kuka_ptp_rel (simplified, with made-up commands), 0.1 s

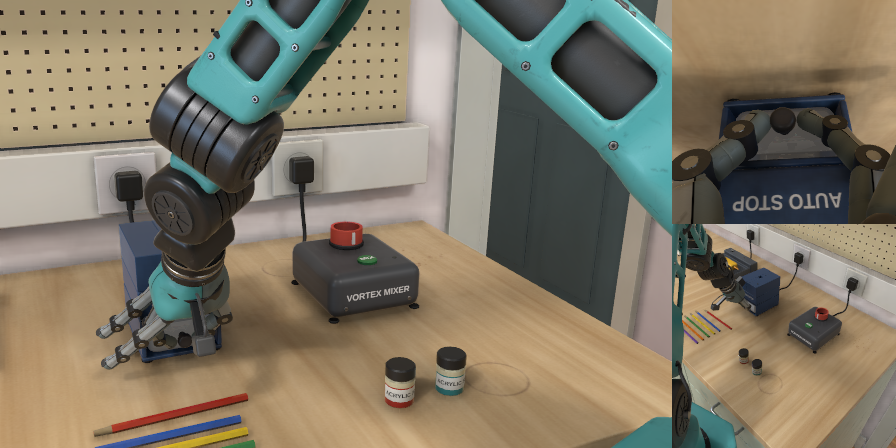R joints -29 44 107 21 7 -51, 555 175 34, 48 -14 -87, 29 96 0, 15, tips 0 -16 122, 19 82 112, 0 14 123, -19 82 112. Camera -100 514 404, 72 -61 -31, -64 -77 1

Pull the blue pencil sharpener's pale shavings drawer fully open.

GRIP(0.0)
SET_thumb({thumb_x 0.0, thumb_y 2.6, thumb_z -0.7})
SET_middle({middle_x 0.0, middle_y -1.4, middle_z -0.8})
